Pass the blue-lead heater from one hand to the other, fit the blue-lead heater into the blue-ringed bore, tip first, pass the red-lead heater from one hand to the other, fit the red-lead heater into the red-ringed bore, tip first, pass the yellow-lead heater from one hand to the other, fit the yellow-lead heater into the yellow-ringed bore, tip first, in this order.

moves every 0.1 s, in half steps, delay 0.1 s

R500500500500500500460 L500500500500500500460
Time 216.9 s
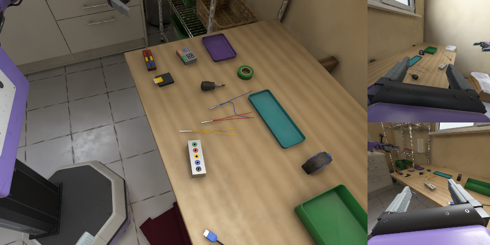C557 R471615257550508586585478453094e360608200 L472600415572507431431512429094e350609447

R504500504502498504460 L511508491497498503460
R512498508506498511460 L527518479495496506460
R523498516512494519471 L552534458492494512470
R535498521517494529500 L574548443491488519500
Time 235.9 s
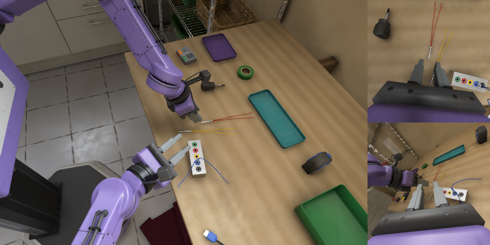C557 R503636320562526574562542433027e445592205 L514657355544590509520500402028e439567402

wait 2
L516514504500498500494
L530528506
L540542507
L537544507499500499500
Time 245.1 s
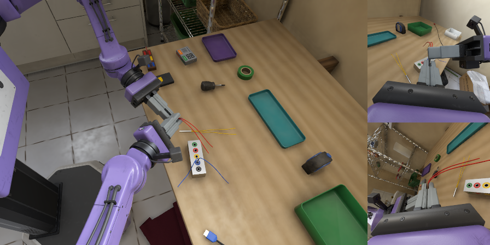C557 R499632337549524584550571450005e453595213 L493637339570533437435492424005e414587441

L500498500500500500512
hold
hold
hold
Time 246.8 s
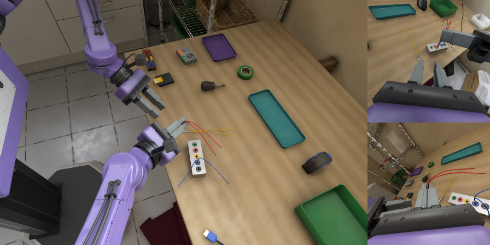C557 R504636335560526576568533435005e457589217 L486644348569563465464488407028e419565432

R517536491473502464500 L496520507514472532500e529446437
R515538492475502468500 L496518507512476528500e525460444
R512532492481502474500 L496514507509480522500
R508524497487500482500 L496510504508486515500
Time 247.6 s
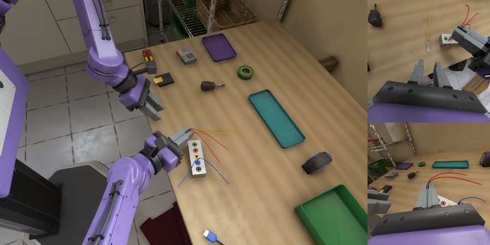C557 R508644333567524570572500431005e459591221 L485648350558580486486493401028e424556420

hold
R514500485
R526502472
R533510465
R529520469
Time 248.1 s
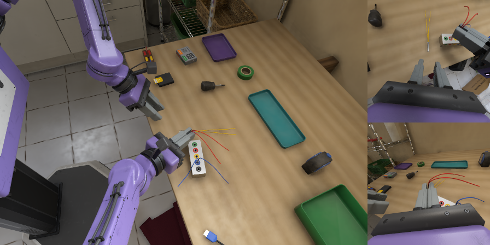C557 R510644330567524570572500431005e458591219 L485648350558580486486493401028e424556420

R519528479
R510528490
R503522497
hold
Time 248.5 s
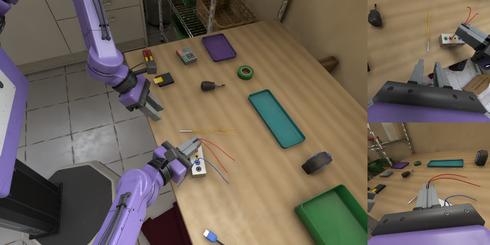C557 R514649327567524570572500431005e457594218 L485648350558580486486493401028e424556420

hold
hold
hold
hold
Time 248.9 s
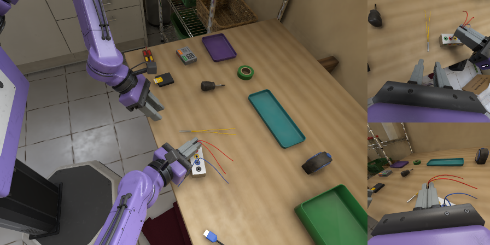C557 R514650327567524570572500431005e457594218 L485648350558580486486493401028e424556420

hold
hold
hold
hold
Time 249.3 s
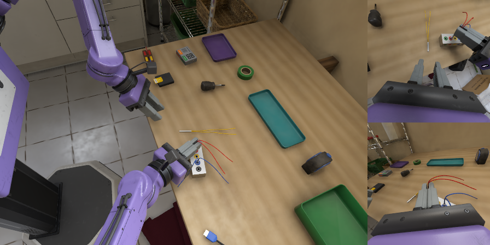C557 R514650327567524570572500431005e457594218 L485648350558580486486493401028e424556420

hold
R500502500
hold
R500504500
R500506500
R499506501
R499506501
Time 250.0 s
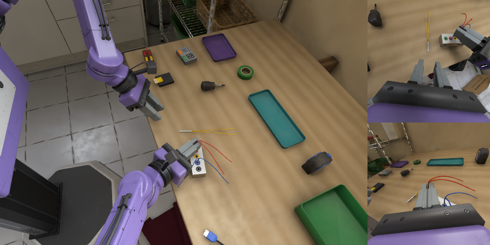C557 R514651327567524570572500431005e457595219 L485648350558580486486493401028e424556420

R500506500
R500508500
R500512500
R500512500
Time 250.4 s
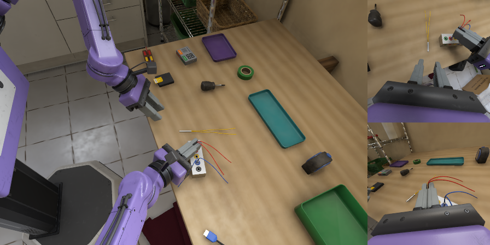C557 R514652327567524570572500431005e458596219 L485648350558580486486493401028e424556420

R500514500
R500514500
R500514500
R500512500
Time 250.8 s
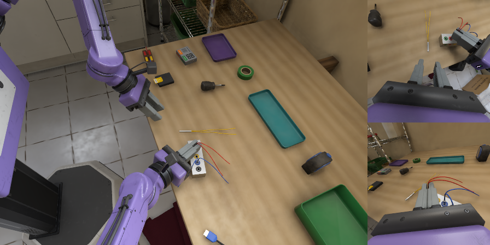C557 R514654327567524570572500431005e458597220 L485648350558580486486493401028e424556420

R500514500
R500514500
R500512500
R500508500
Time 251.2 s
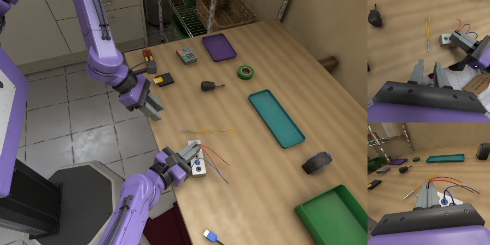C557 R514656327567524570572500431005e458599220 L485648350558580486486493401028e424556420

hold
hold
hold
hold
R500504500500500500510
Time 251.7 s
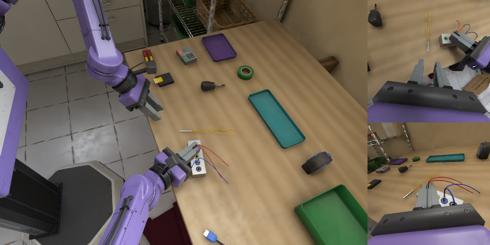C557 R514657327567524570572500431005e458599220 L485648350558580486486493401028e424556420

R500504500500500500505
hold
L500500500
hold
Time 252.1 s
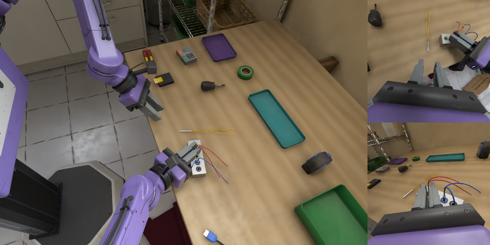C557 R514657327567524570572500431010e458599220 L485648350558580486486493401028e424556420

hold
hold
R485490486
R472480474
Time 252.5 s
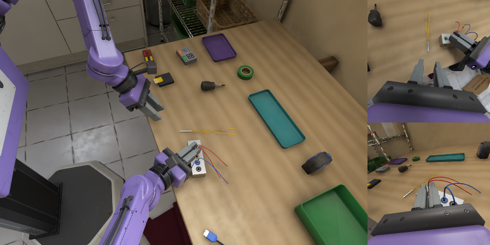C557 R513657327567524570572500431010e458599220 L485648350558580486486493401028e424556420

R465462465
R468446467 L500500497501498501500
R478430474503502503500 L508498494502496504500
R489424482507504510500 L518500489503492508500
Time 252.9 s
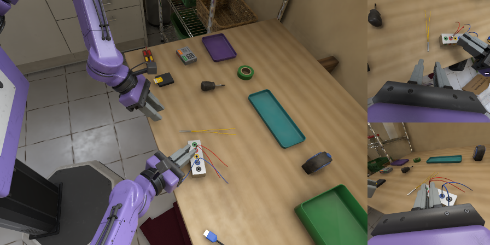C557 R508649321567524570572501431010e452595212 L485648349557581486486493401028e425556419

R501430484516510515500 L532506486506486514500
R508442486522514520500 L539516484509482519500
R512452484526516524500 L542528487509482522500
R514454485528518526517 L539538490508482521500
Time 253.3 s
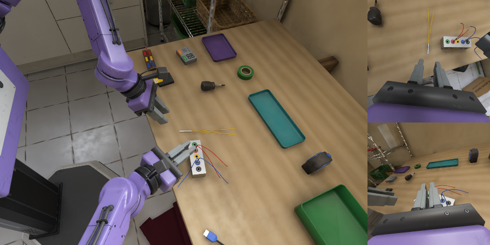C557 R508639319570524568566516427010e449590208 L491650347550586495496496400028e430556411

R512460484528516526500 L531542496506486517500
R509464487525516523500 L521536501505488513500
R507472487521512519500 L511522502
R504480490515510514500
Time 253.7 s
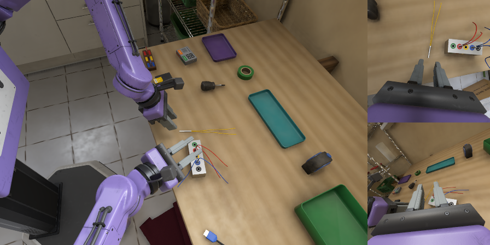C557 R510632316572524565556536425027e446589206 L496657347542591501503499400028e435561405

R503488494509506508500 L501502501
hold
hold
R500500500
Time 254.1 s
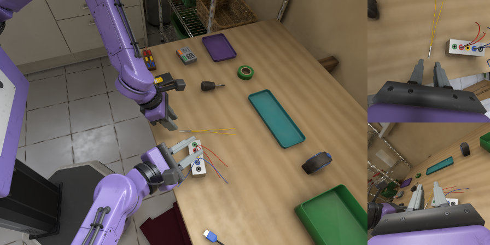C557 R511631315573524564552541425027e446589205 L496657347542591501504500400028e435561405

hold
L503502500500500500494
L516514501
L530528500503502500500
L538540500
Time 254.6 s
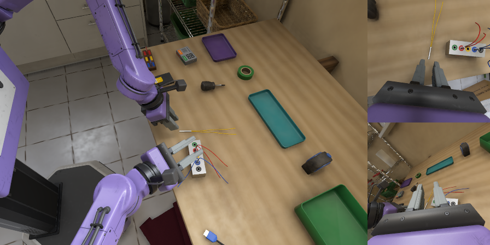C557 R511631315573524564552541425027e446589205 L498659347542591501504500400022e436563405

L538544500
L530540500500502500500
L518534501
L507522501
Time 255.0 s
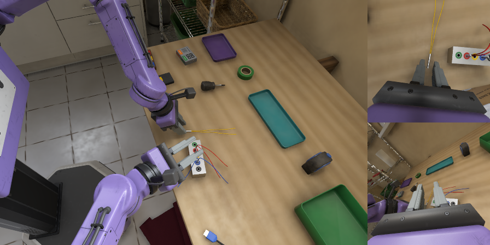C557 R511631315573524564552541425027e446589205 L503666347542591502502501400022e439568402

hold
L500502500
hold
hold
L500500500500500500478
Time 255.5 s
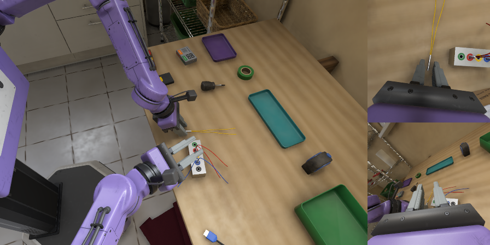C557 R511631315573524564552541425027e446589205 L504667347542591502502501400022e440569402

hold
L500500500
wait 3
L490478499499500499500
L479454499
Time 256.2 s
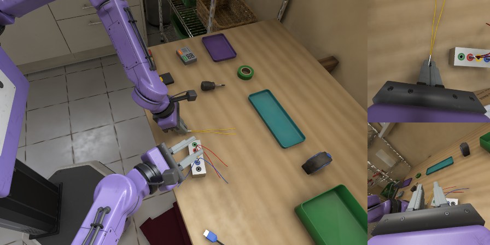C557 R511631315573524564552541425027e446589205 L503667347542591501502501400005e440569402

L469426498497502497500e471444520
L465416497497504497500
L478426491493514490500
L495446485488524483500
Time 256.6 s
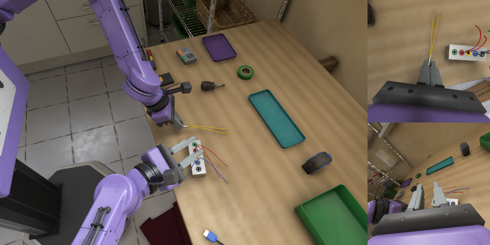C557 R511631315573524564552541425027e445589205 L499656346544590499501499400005e434560406

L512466481484532479500
L522476479481534477500
L525480479482536475500
L523482478481536474500
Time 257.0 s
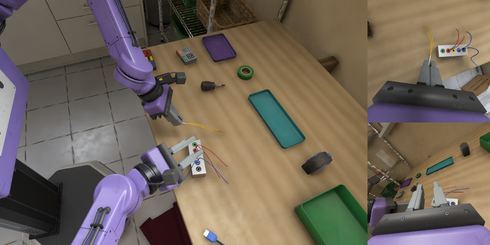C557 R511631315573524564552541425027e445589205 L501649343554582481480490403005e431561413

L522482477481538474500
L523480478481538474500
L522480479481538474500
L522480479481536474500
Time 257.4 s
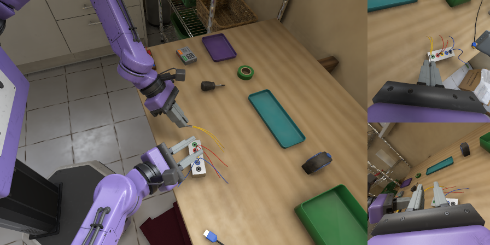C557 R511631315573524564552541425027e445589205 L505646339559570460457485411005e430567420

R500498500504502504500 L519480479481536474500
R499494501509504508500 L519480479482536475500
R496490502516508515500 L519480479482536475500
R494488503521512519500 L519478479482536475500
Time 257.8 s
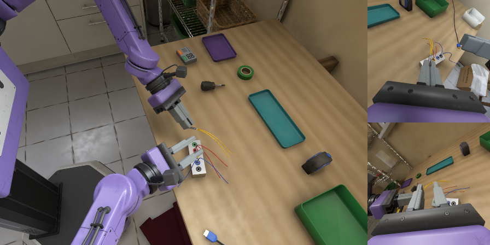C557 R511630315573524564550544426027e445589205 L508643336558558443440484422005e429573425

R494488503525516523500 L516480480481538474500
R496488504526516524500 L516478480479538475500
R506494517525514523500 L516482482481536477500
R515504528522512520500 L515480484482532478500
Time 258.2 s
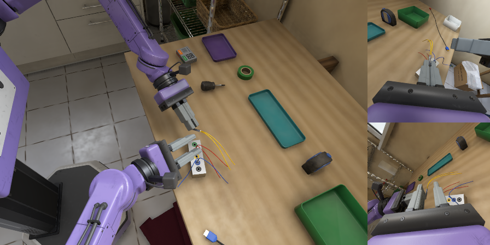C557 R510628316575525561537560429027e446589206 L511639332551543426422486439005e430577424

R523514534513508515500 L511484485485526481500
R524516533 L508488491489520485500
R518510522 L503494494494512492500
hold
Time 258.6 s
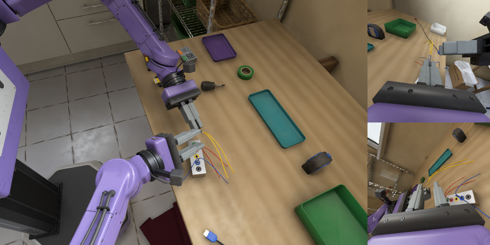C557 R513630321576527559528568433027e452589212 L513637330543532416413491452005e432580423

L500498497499502499500
R499500499
hold
R500502503
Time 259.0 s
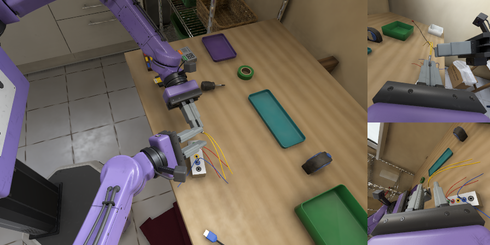C557 R514631322576527559529568433027e452589212 L513637330542531414412491454005e432580423

R507506510500502497500
R513510518
R519512520
R518508519
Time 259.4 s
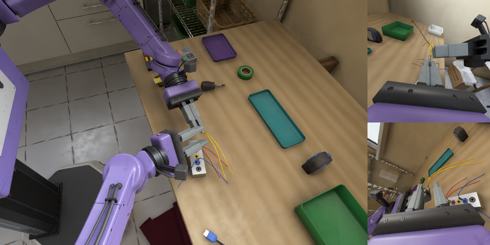C557 R516632324577526559529568432027e455590215 L513637330542531415412491454005e432580423

R513504512
hold
hold
hold
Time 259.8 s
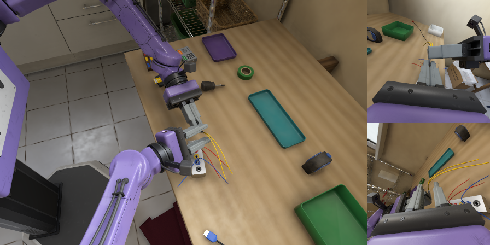C557 R518633326577526559529568433027e456591217 L513637330542531415412491454005e432580423

R500500500500500500474
hold
hold
hold
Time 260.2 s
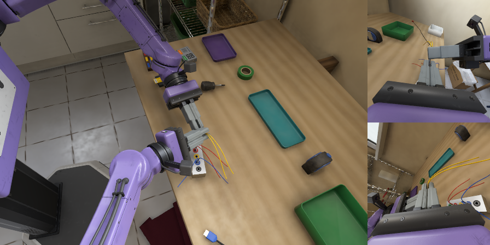C557 R518633326577526559529568433005e456591217 L513637330542530414412491454005e432581423

hold
hold
hold
L500500500500500500512
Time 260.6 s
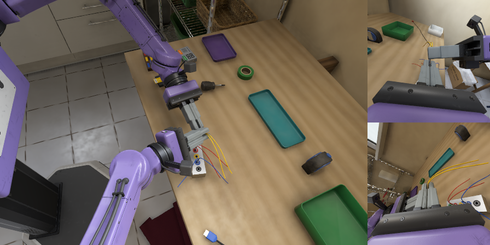C557 R518633326577526559529568433005e456591217 L513637330542530414412491454005e432581423

hold
hold
hold
L496500504
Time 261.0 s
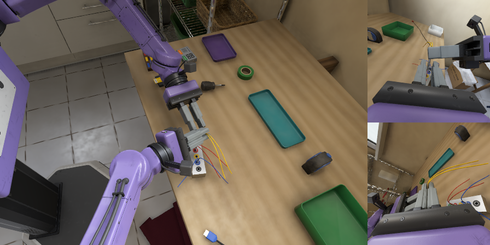C557 R518633326577526559529568432005e456591217 L513637330542530414412491454017e432581423

L489500520501500501500
R497500500499500499500 L480502539503500503511
R494500497493500496500 L471506558512500505500
R491502495484502491500 L467512565519498509500
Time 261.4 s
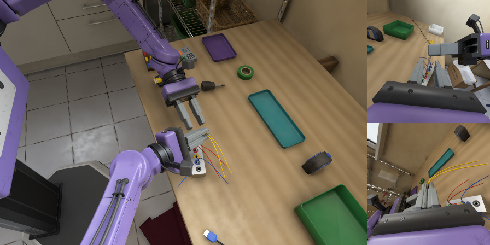C557 R517633326577526559529567432005e456590217 L510637335542533415412491453028e429578426

R487502491475504485500 L470516562529498513500
R484504488468504481500 L475522556535498516500
R481508485464504480500 L479524552539498517500
R480512487462504479500 L479526552540496518500
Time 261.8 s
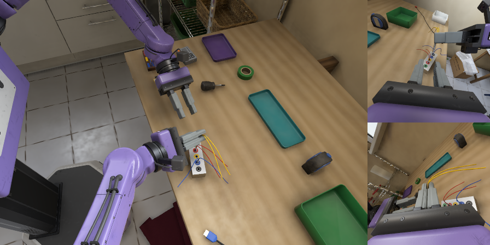C557 R515633324580528553534552421005e457588218 L506640345539550423413493451028e426565424

R480518487461506477500 L481524553540496518500
R478522488461506477500 L479524552540496518500
R480526487461506477500 L482522552539496517500
R480530487462504476500 L482520546537498516500
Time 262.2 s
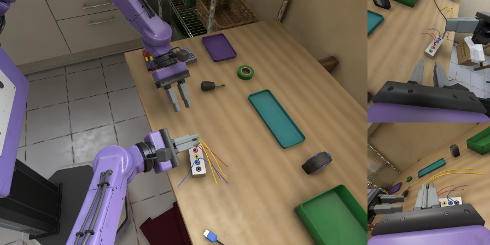C557 R511637322586528544537528411005e459586222 L502644353535569437415495448028e425551414

R480534487464504477500 L486514539529498513500
R482534487467504480500 L491510527522498509500
R485530489473504486500 L494506516513498507500
R490524493480504489500
